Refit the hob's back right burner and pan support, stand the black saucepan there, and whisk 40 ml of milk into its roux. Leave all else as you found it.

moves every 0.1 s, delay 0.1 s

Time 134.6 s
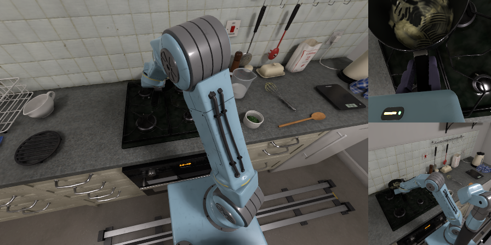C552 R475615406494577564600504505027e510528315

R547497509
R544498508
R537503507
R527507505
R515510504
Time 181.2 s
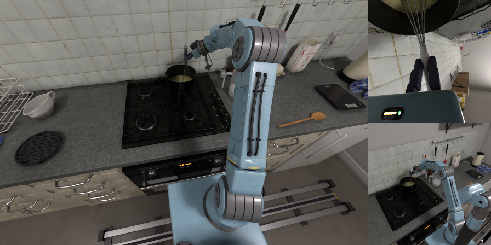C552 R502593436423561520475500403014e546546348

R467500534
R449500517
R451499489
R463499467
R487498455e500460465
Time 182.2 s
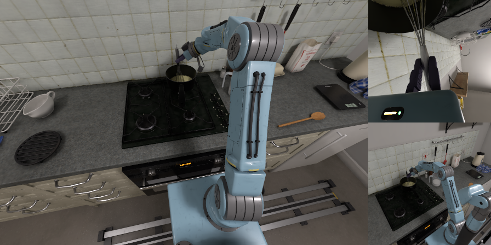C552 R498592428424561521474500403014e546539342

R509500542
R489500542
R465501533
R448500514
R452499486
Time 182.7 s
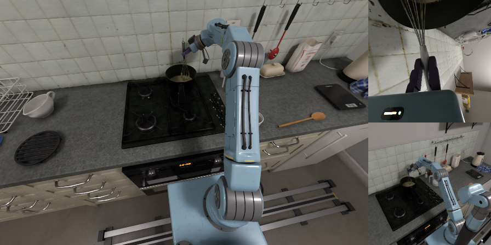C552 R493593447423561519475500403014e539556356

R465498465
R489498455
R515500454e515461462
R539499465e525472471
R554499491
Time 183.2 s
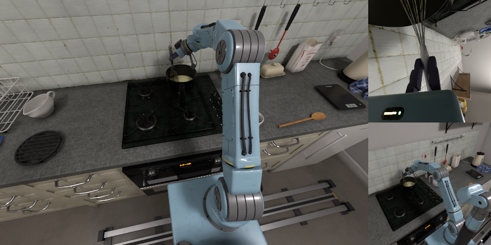C552 R487593428423561521474500403014e541538340

R548501519
R523501538
R501501544
R495502531
R499500512
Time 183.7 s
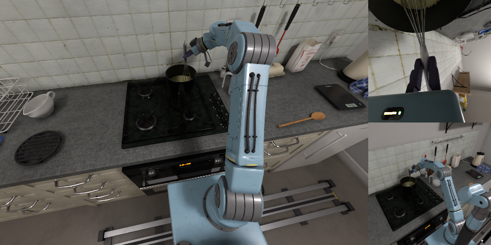C552 R500593441424561519475500403014e545550352

hold
hold
hold
hold
hold
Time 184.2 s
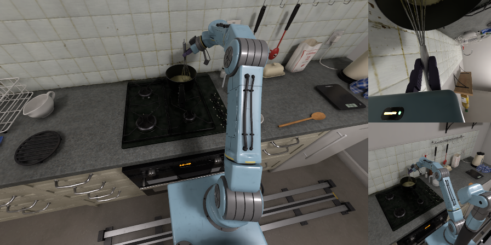C552 R500593443423561520475500403014e545550352

R477500512
R455500519
R451502500
R463500472
R482497456
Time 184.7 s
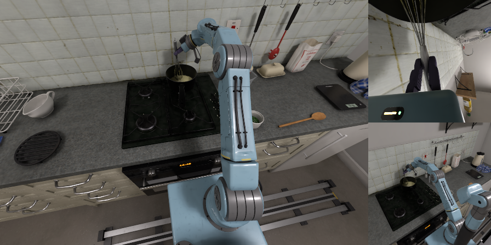C552 R485593443423561520475500403014e536550351

R508500454e512461463
R532500459
R551499482
R553501511
R535501533
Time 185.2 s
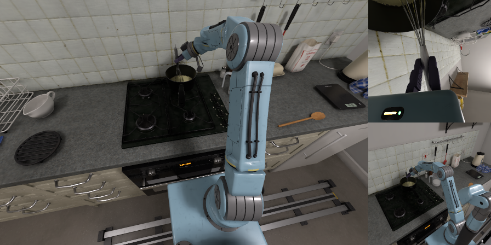C552 R497592428424561521474500403014e545539341

R512500542
R494501544
R470501535
R450500519
R449500492
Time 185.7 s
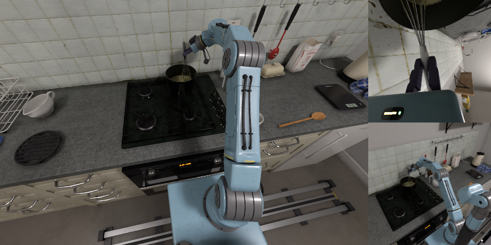C552 R494592447423561519475500403014e539556356

R462499469
R484497455e499459465
R510499453
R535500461
R551499486
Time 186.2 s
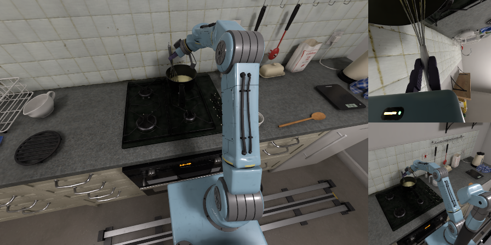C552 R486593429423561521474500403014e540538340

R552501514
R533501534
R511500542
R492501543
R468501534
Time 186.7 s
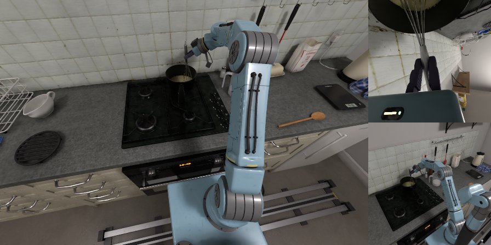C552 R502592440424561520475500403014e545550352

R448500517
R449499489
R464498467
R488497456e501460465
R512500453
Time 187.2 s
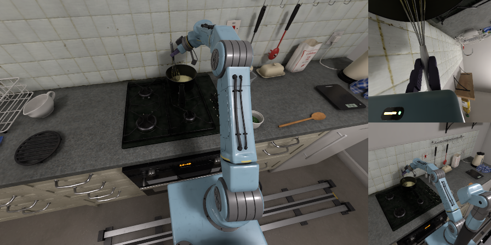C552 R481592438423561520475500403014e536545347

R536500463
R551499489
R550501517
R530501537
R507501544
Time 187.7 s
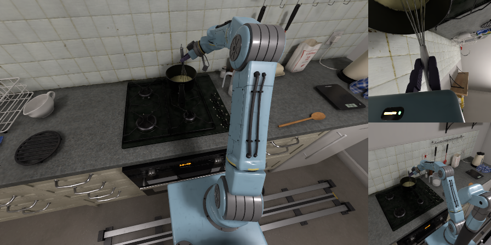C552 R501593432423561520475500403014e545543345

R483501540
R460501526
R452499501
R462499476
R486497462
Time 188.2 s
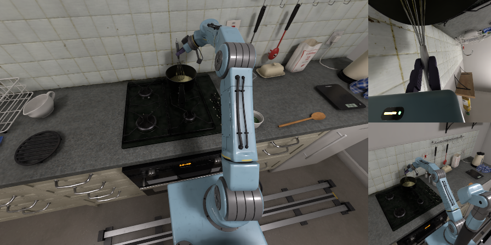C552 R487593443423561519475500403014e537550351

R511498463e511468470
R527500479e518482482
R532500499
R523501515
R511501524
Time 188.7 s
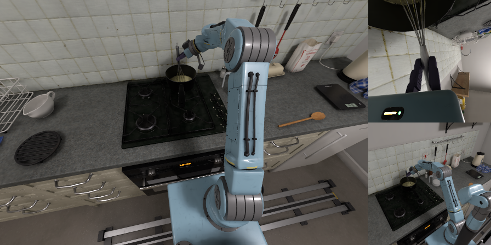C552 R495592433423561520475500403014e543543345

R495500524
R482500518
R475500504
R474500489
R485499475
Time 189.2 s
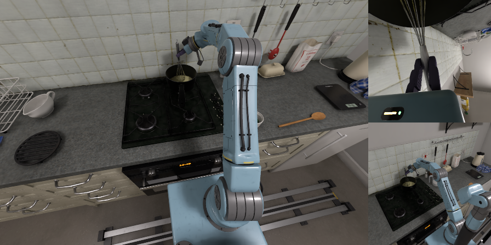C552 R489593440423561520475500403014e538548350

R504499466
R525499473
R541500491
R539501515
R522500535
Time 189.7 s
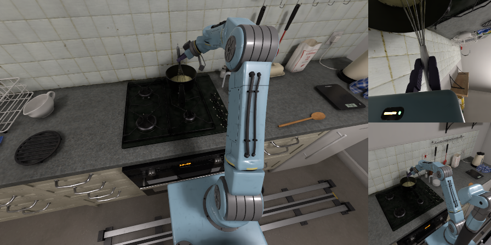C552 R498593430424561520474500403014e544541343

R503501544
R476502538
R454500523
R450499495e478497497
R461499470e486472477
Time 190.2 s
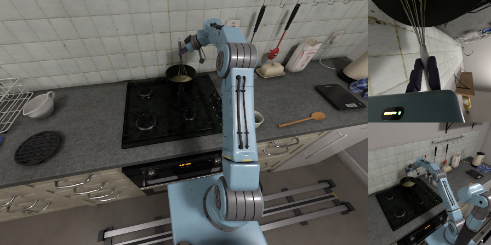C552 R489593446423561519475500403014e537554355

R483497456e497460465
R509499453
R533500460
R550499486
R552500514
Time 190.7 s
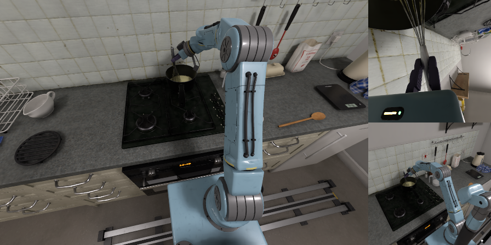C552 R491592426423561521474500403014e542537340

R534501534
R510501541
R491501542
R468501534
R449500517
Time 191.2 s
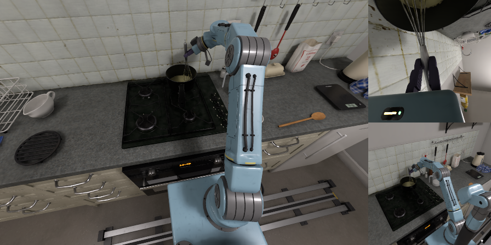C552 R499593444423561519475500403014e542554355

R450499489
R464498467
R488497456e500460465
R513500453e514461462
R536500463
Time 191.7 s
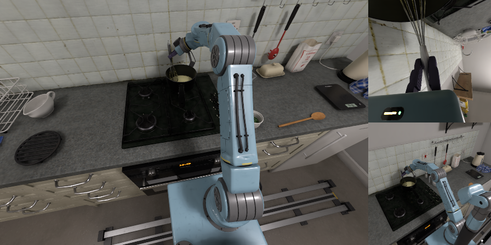C552 R482593433423561520475500403014e538541343

R552499488
R551501516
R531502535
R509500543
R489500542
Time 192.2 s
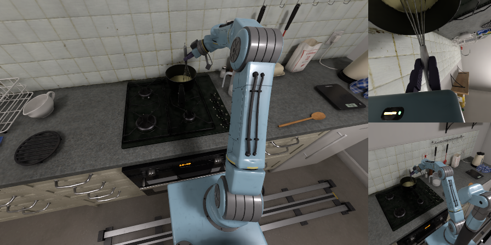C552 R502592436423561520475500403014e545547349

R465501533
R448500514
R452499486
R465498465
R490498455e501459464
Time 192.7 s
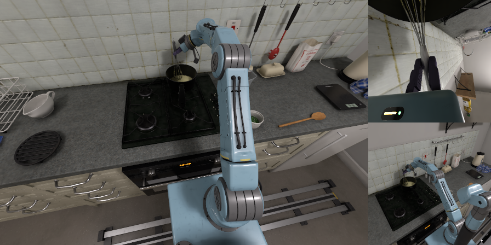C552 R484593442423561520475500403014e535549350

R515500454e515461463
R539500465
R553499491
R549501519
R525501539
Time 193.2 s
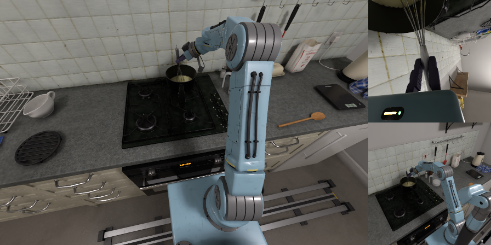C552 R498592428424561521474500403014e545540342

R500501544
R494501531
hold
hold
hold
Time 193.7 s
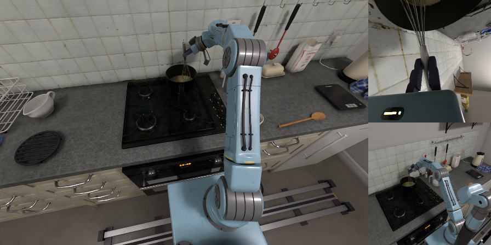C552 R500593442423561520475500403014e544550352

hold
R500500500
hold
hold
R476499512
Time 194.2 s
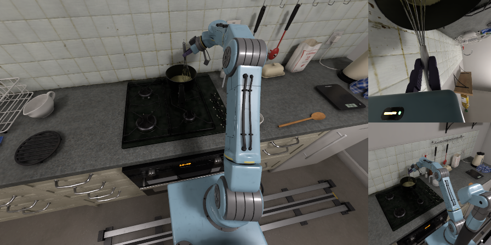C552 R500593442423561520475500403014e544550352

R455499519
R451502500
R464500472
R482497456
R507500454e510460462
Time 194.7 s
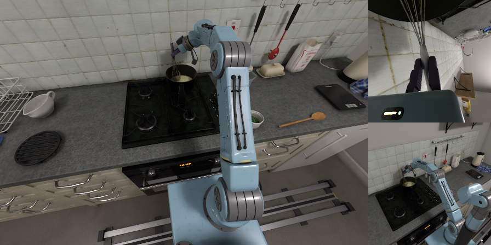C552 R482592439423561520475500403014e534546348

R532500460e521468467
R550499483e526486485
R553500511
R536501533
R513501542
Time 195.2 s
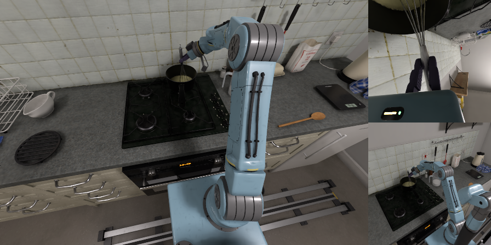C552 R501593431424561520475500403014e545542344

R493501543
R470501534
R450499519
R448500493
R462499469
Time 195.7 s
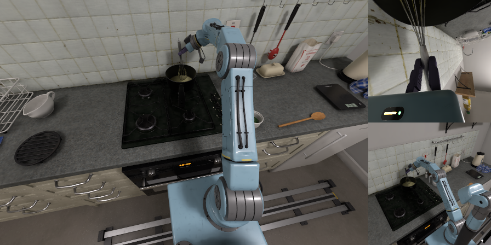C552 R488593447423561519475500403014e536554355

R485497456
R511499454
R534500461
R551499486e528488487
R552501514
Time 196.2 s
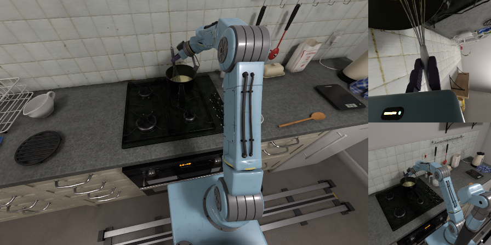C552 R490592426423561521474500403014e541537340

R534502534
R511500542
R491500542
R467501533
R449500517
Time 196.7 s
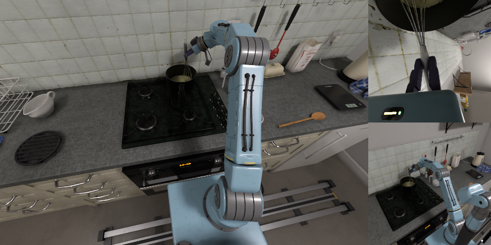C552 R500593444424561519475500403014e541554355

R450499489
R465499467
R488497455
R512500454
R536500464e522471470
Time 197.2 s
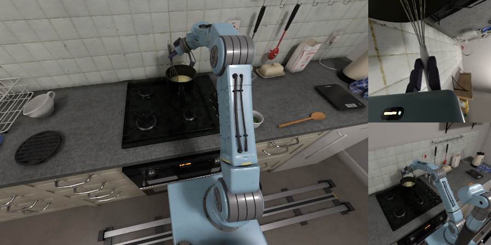C552 R482593433423561520475500403014e536541343

R552499489e528490490
R550500516e524510511
R528501536
R506501544
R483501539
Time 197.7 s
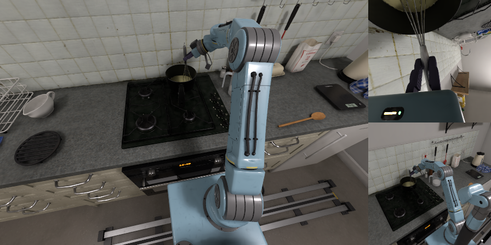C552 R502592437423561520475500403014e544547349

R461501527
R453499501
R461499475
R486497462
R511498463
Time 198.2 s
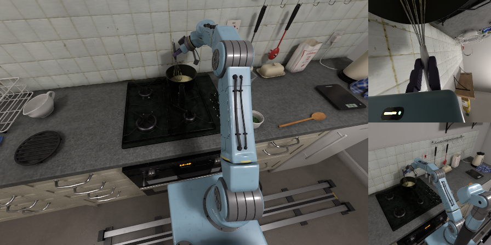C552 R484593439423561520475500403014e536545348

R527501478
R532500498
R524501515
R510501524
R495500524
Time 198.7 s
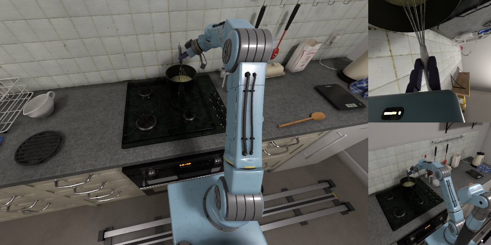C552 R496593435423561520475500403014e541545347

R482500518
R475500504
R474499488e491490491
R485499475
R504499466
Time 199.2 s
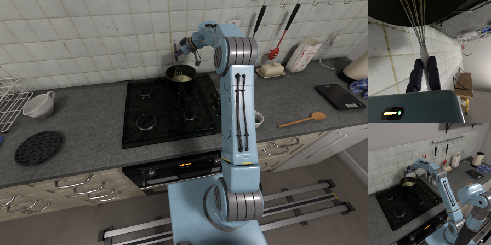C552 R486593438423561520475500403014e537545347

R525499473
R541499491
R539501515
R522501535
R502501543
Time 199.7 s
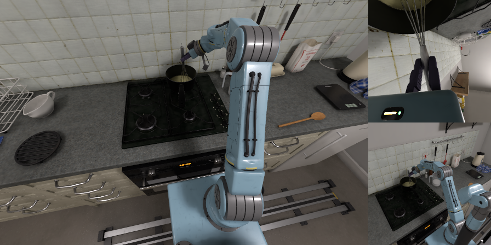C552 R501592434423561520475500403014e544544347

R476501538
R454500523
R450500495
R460500470
R483497456
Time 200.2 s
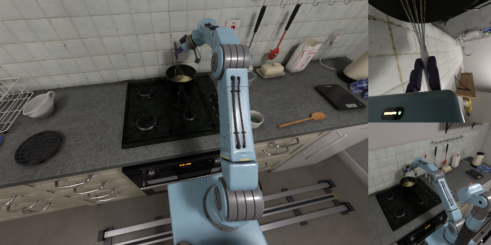C552 R485593443423561520475500403014e534550351

R509499453e511460462
R534500462
R551499486
R552500513
R533501534
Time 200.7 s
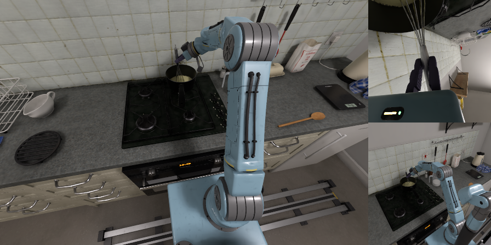C552 R497592428424561520474500403014e543539341

R511501542
R492501543
R468501534
R449500517
R450500489
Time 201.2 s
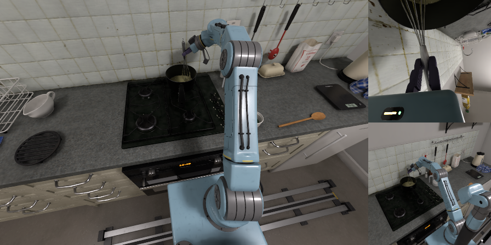C552 R493593447423561519475500403014e537556356

R463498467
R487497456
R512500453e512460462
R537499462e523470469
R552499489
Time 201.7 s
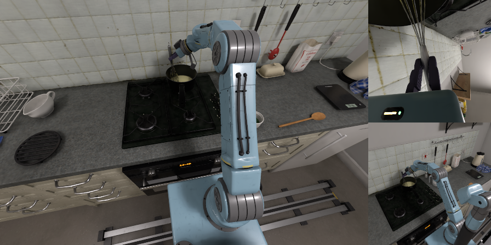C552 R486593428423561521474500403014e538538340

R551501516
R530501535
R510500543
R489501542
R465501533
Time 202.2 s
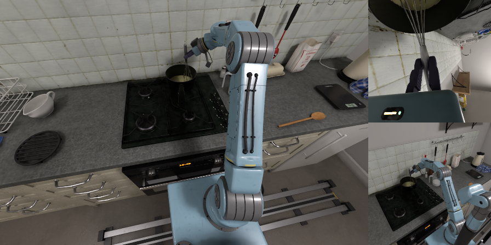C552 R502592441424561520475500403014e543551352

R448500514
R451499486
R464498465
R489497455
R515500454e514461462
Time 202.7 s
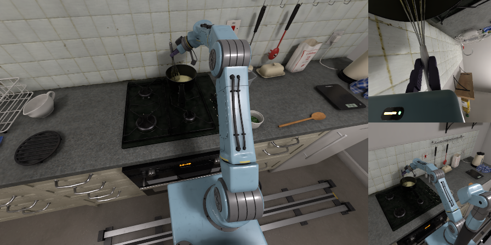C552 R481592438423561520475500403014e533544346

R539500465
R554499491
R548501519
R524501539
R501501544
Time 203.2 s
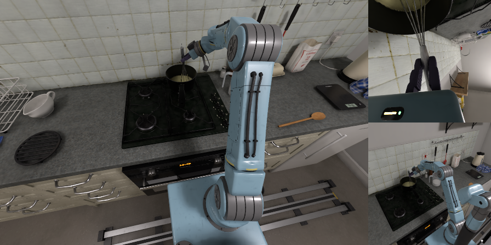C552 R501592432423561520475500403014e543543345

R494501531
R498500511
hold
hold
hold
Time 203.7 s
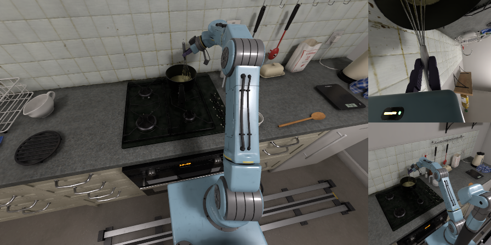C552 R500593443423561520475500403014e543550352

hold
hold
R498491499
R497479498
R495466496
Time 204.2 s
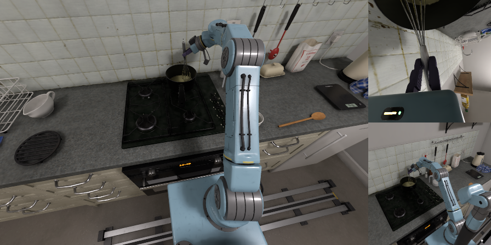C552 R500590442423561520475500403014e542549351

R495459495
R499457493502499499500
R510460492505498498500
R533476490511495495500
R555490488517493492500
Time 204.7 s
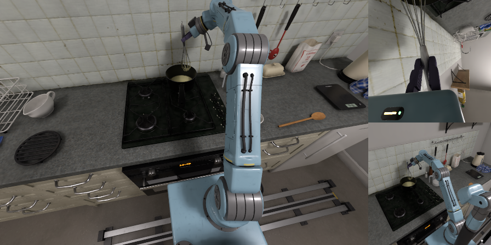C552 R502569439425562522477506403014e544543345

R567498486520492490500
R568500486521492489500e526482475
R566501487521492488500e525485477
R567500487520492486500
R568500486521491485500
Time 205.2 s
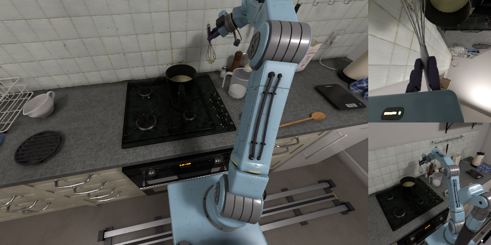C552 R537568432433565536496545411014e557534332

R569500487521491484500
R567500487520491484500
R567501487519491482500
R567500487519491481500
R567500487518491480500
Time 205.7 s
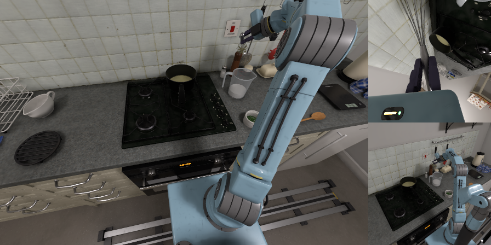C552 R574568425447567552528571436014e567531325

R567502487517491479500
R567506487516491478500
R566513486514490477500
R565520486512488477500e527510497
R560531488509487478500e530514501
